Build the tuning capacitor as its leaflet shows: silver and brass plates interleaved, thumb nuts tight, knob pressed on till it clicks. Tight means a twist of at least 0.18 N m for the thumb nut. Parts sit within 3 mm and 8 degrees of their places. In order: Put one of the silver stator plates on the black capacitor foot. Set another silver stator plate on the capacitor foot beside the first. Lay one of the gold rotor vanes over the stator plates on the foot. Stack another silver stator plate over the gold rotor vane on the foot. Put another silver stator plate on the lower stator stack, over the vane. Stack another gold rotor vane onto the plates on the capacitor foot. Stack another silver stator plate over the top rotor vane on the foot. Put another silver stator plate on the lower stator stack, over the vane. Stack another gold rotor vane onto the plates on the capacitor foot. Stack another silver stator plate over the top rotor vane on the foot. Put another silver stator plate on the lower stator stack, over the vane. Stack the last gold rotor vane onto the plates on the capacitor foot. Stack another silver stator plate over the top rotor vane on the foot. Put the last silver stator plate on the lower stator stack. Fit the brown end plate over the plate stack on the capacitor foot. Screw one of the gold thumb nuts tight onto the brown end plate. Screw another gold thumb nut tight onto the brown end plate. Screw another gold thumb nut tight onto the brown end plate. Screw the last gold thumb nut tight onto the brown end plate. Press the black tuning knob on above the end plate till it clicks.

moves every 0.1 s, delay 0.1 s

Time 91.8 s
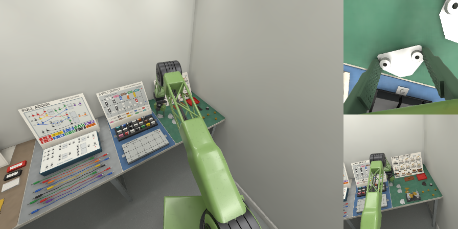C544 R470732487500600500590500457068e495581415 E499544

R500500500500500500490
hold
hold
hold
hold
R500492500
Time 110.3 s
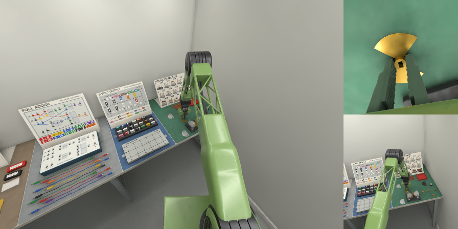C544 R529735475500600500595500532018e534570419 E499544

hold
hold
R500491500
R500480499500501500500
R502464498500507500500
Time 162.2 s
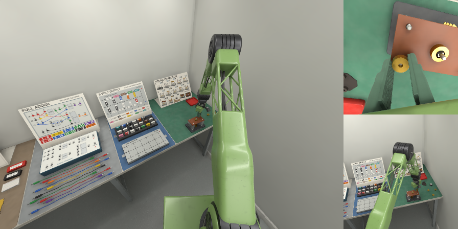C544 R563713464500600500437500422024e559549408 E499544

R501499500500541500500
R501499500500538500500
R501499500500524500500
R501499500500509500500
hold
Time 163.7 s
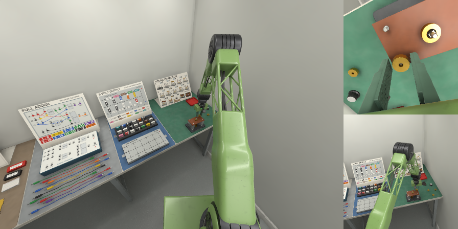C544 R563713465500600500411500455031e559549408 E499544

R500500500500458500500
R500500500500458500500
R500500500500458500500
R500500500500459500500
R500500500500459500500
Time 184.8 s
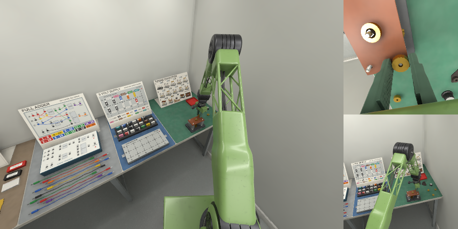C544 R563713465500600500450500586025e559549408 E499544

hold
R500500500500503500500
R500500500500517500494
R500500500500532500500
R500500500500539500500
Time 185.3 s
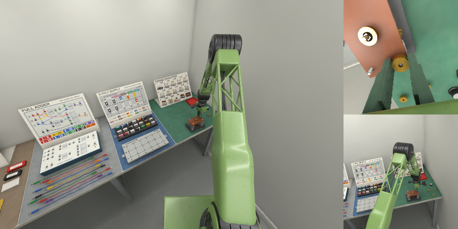C544 R563714465500600500465500594024e559549408 E499544

R500500500500540500500
R500500500500540500500
R500500500500540501500
R500500500500540501500
R500500500500541500500
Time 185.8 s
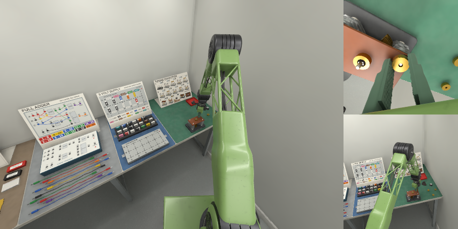C544 R563714464500600500539500592024e559549408 E499544

R500500500500541500500
R500500501500540500500
R500500501500540500500
R500500501500540500500
R500500501500540500500
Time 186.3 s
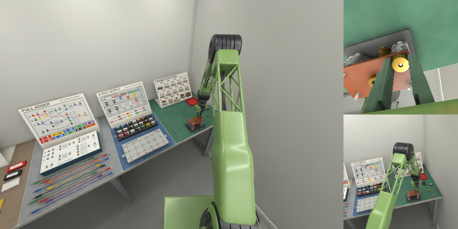C544 R563714464500600500592500539024e559549409 E499544

R500500501500540500500
R500500501500540500500
R500500501501540500500
R500500501501540500500
R500500501500540500500
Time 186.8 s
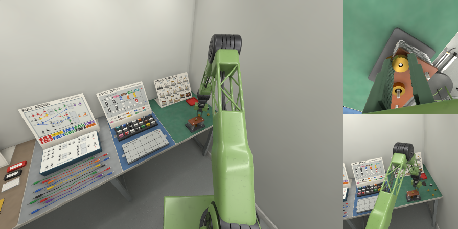C544 R563714464500600500594500466024e559549409 E499544

R501500501500540500500
R501500501501540500500
R500500501501540500500
R500500501501541500500
R501500501501540501500
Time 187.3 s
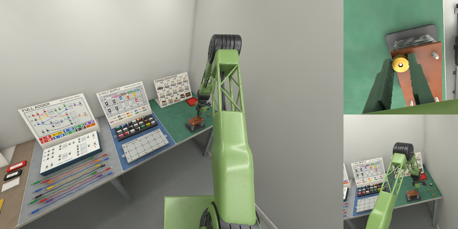C544 R563714464500600500545499411024e559549409 E499544

R501500500501538501500
R501500500500535500500
R501500500500534500500
R500500500500534500500
R500500500500534500500
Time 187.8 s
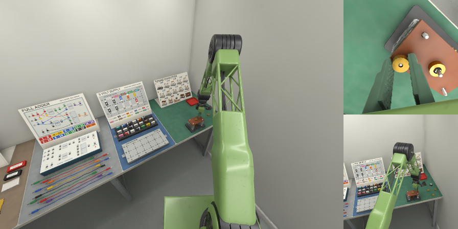C544 R563714464500600500480500402024e559549409 E499544

R500501500500534500500
R500501501500535500500
R500500501500533500500
R500500501501521500500
R500500500501508500500
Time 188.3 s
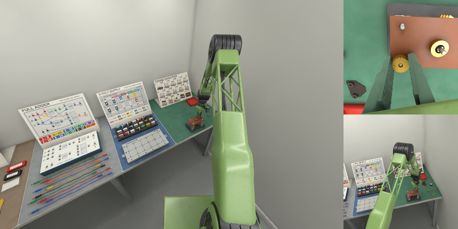C544 R563714464500600500431500428025e559549409 E499544

hold
hold
R501500500500501500510
hold
hold
hold
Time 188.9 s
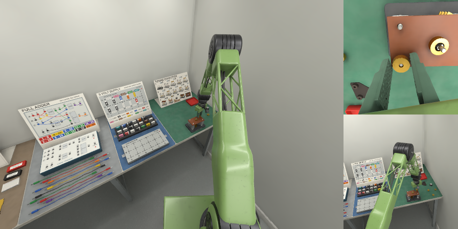C544 R563714465500600500426500433035e559549408 E499544

hold
hold
R500500500500500500486
hold
hold
hold
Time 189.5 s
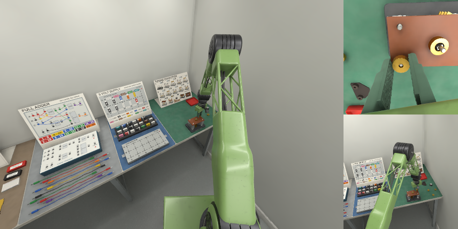C544 R563714464500600500426500433025e559549409 E499544

hold
R500500501500500500493
R500500501500506500504
R500500501500519500500
R500500501500524500500
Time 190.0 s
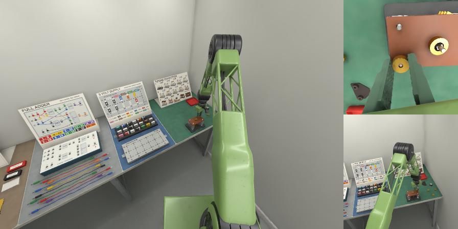C544 R563714464500600500424500435024e559549409 E499544

R500500500500515500500
hold
hold
hold
hold
R501500500500501500510
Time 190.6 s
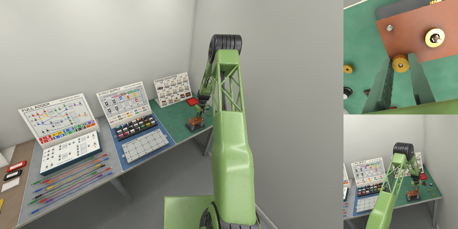C544 R563714465500600500412500452025e559549409 E499544

R501500500500501500509
hold
hold
hold
hold
R500491500
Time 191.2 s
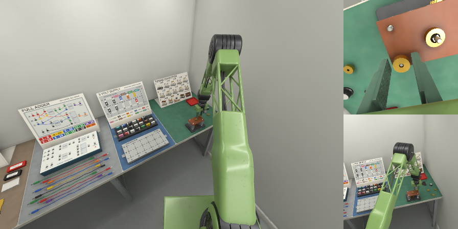C544 R563714465500600500412500453034e559549409 E499544

R500482501
R504475503500496500500
R509475508500490500500
R516484513500479499500
R521496516500468499500
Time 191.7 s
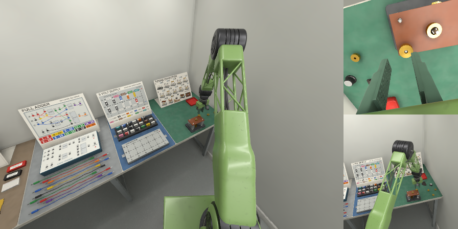C544 R566703467500600500417500444034e560543405 E499544

R523506518500462500500
R522510517500461500500
R519512516500461500500
R519514516500461500500
R519516515500461500500
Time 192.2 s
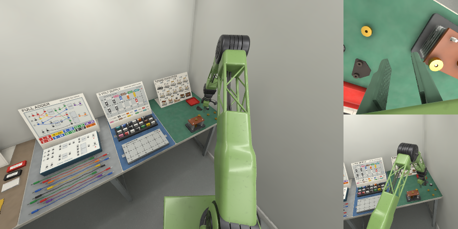C544 R577707476500600500474500403034e568549408 E499544

R518516515500461500500
R518517515500461499500
R518517515501461499500
R518521515501463500500
R518523515500467500500
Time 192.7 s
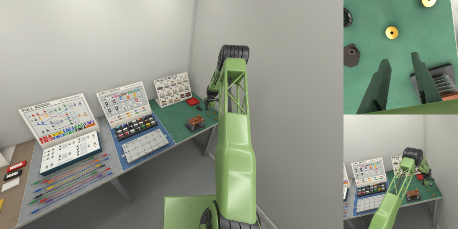C544 R586716484500600500539500408034e574561413 E499544

R515522512500478500500
R510517508500490500500
R505509504
hold
hold
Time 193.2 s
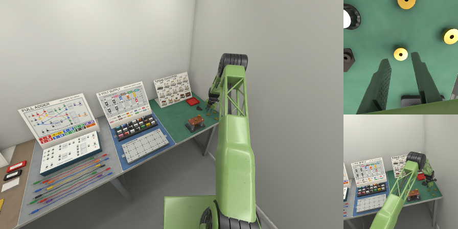C544 R593725489500600500568500427034e579572417 E499544

hold
R500507500
R500513500
R500518500
R500517500
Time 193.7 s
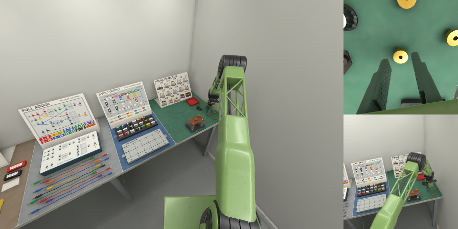C544 R593729489500600500568500426034e579574418 E499544

R500513500
R500508500
R500504500
hold
R500500500501500500485
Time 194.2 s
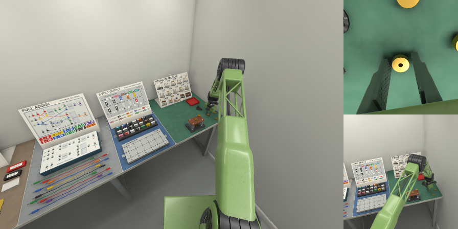C544 R593734489500600500568500426034e579579420 E499544

hold
hold
hold
hold
R500500500500500500492
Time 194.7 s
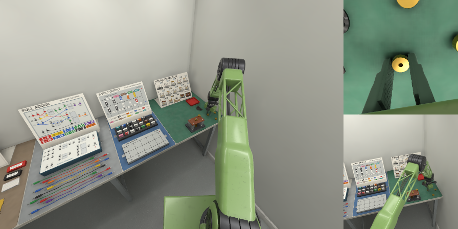C544 R593734489500600501568500426025e580578420 E499544

hold
hold
R500491500
R498482499500499500500
R492471492500492500500
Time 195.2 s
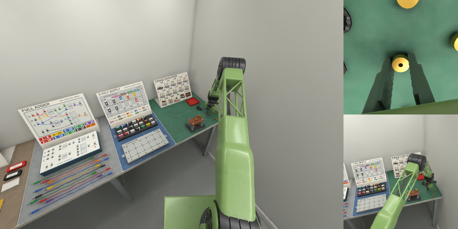C544 R593732489500600501568501427025e579577419 E499544

R486467485499484500500
R483470482499474500500
R484478483500466500500
R486485485500462500500
R487487486499461499500
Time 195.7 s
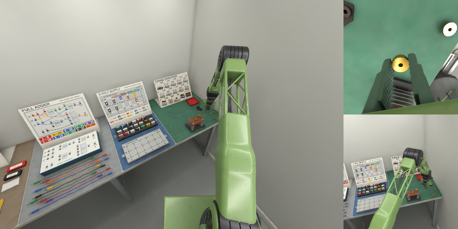C544 R586717481500600501593500463025e575562414 E499544

R486489487499461499500
R486490486500461500500
R487490485500461500500
R487489486499461500500
R486491486499461500500
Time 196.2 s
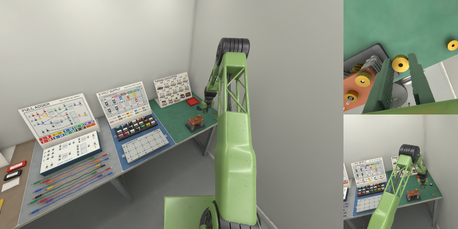C544 R579712474500600501596500528025e569553410 E499544

R486492485500462500500
R486491485500462500500
R485492485499461500500
R486493486500461500500
R486492486500461500500
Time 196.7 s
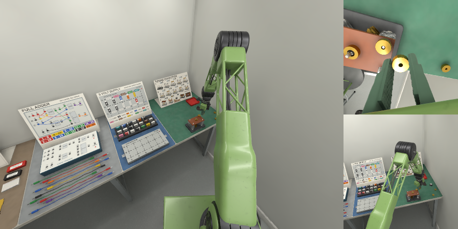C544 R571707465500600500546500589025e564545406 E499544

R485493484500461500500
R484494485500461500500
R485494485500461500500
R486494484499461500500
R485496484499462500500
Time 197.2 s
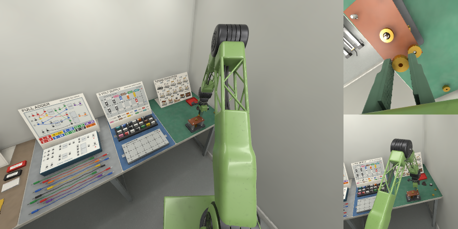C544 R563703457500600500474500597025e559539402 E499544

R484496484500462500500
R484496484500461500500
R484497482500461500500
R479501478500464500500
R476504475500469500500
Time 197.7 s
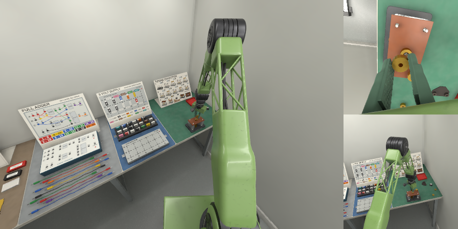C544 R555702449500600500420500561025e553534399 E499544

R481509481500480500500
R489512489500492500500
R496509496
R499503499500500500500
hold
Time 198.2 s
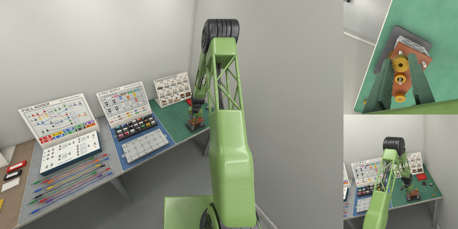C544 R547706441500600500406500533025e547534399 E499544

hold
R500505500
R501510499
R500511500
R500508500
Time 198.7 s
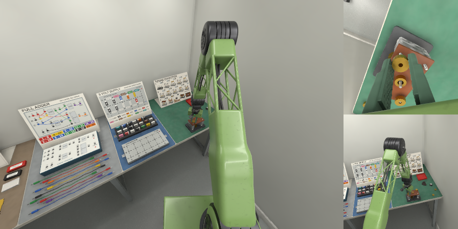C544 R547708440500600500406500533025e547536400 E499544

R500505500
R500505500
R500506500
R500506500
R500504500
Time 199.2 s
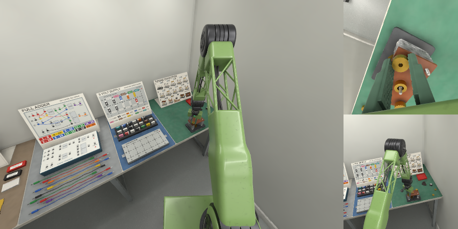C544 R547712441500600500406500533025e547539402 E499544

hold
hold
R500501500500517500500
R500501500500534500500
R500501500500541500500
R500501500500542500500
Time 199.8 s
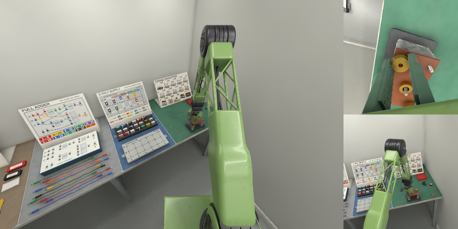C544 R547713441500600500416500555024e547540403 E499544

R500501500500542500500
R500501500500542501500
R500501500500542501500
R500501500500543500500
R500501500500543500500
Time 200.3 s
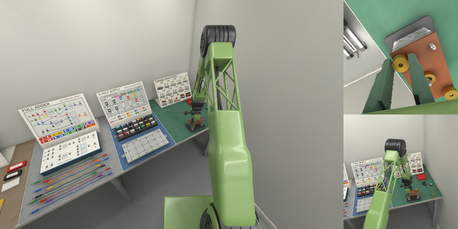C544 R547713441500600500480500598024e547540403 E499544

R500501500500542500500
R500501500500542500500
R500501500500542500500
R500501500500542500500
R500501500500542500500
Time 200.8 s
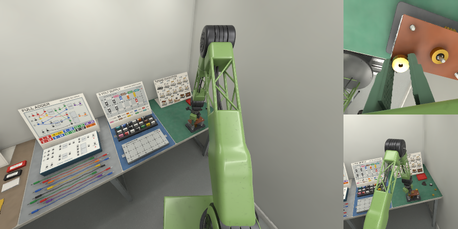C544 R547713441500600500555500583024e547540403 E499544

R500501500500542500500
R500501500500542500500
R500501500500542500500
R500501500501542500500
R500501500501542500500
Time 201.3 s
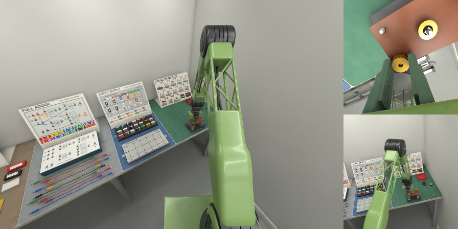C544 R547713440500600500598500520024e547540403 E499544

R500501500500542501500
R500501500500542501500
R500501500500542500500
R500500500500542500500
R500500500500542500500
